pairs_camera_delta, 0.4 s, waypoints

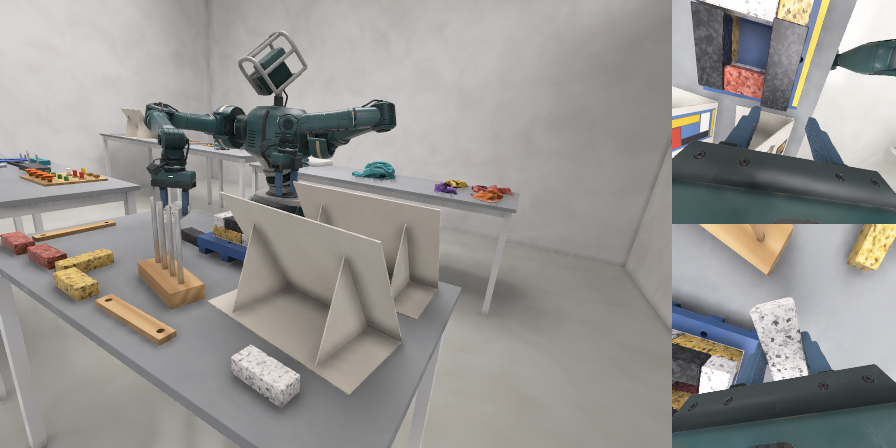R -483 -40 986, -9 96 27, -99 -7 -10, 45. L -164 -110 1077, -8 96 28, 50 -21 84, 63. Base. Camera 432, 8 -95 -29

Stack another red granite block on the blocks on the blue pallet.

R: position x=+90 y=-32 z=+10 rotation rx=+3.1 ry=-27.8 rz=-8.1 grip=-10 | L: position x=+9 y=+0 z=-2 rotation rx=-0.1 ry=+0.0 rz=-0.2 | base forward=+0 left=+0 turn_left=+0.0
